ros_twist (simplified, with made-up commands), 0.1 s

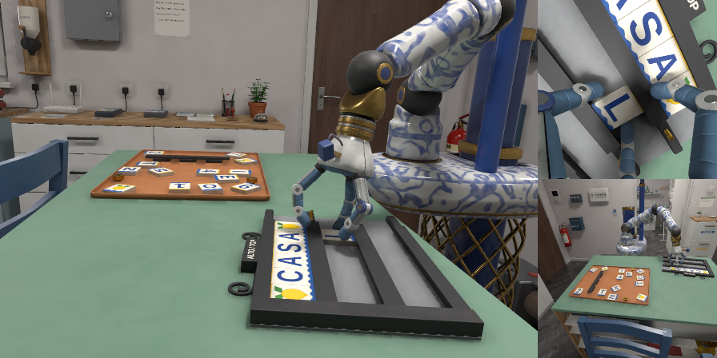R 414 467 26, 23 16 -96, 35 -93 -7, 61, tips 0 -39 141, 33 19 140, -33 20 140. Base. Camera 593 1081 259, -12 -96 -24, -99 12 4

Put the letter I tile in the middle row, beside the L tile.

twist: {linear: {x: 0.005, y: -0.009, z: 0.078}, angular: {x: -0.01, y: 0.00, z: 0.04}}
gripper: {position: 0.057}
thumb: {thumb_x: 0.000, thumb_y: 0.020, thumb_z: -0.005}
index: {index_x: -0.027, index_y: -0.016, index_z: -0.005}
middle: {middle_x: 0.025, middle_y: -0.014, middle_z: -0.005}
cmd_vel: {linear: {x: 0.000, y: 0.000}, angular: {z: 0.00}}
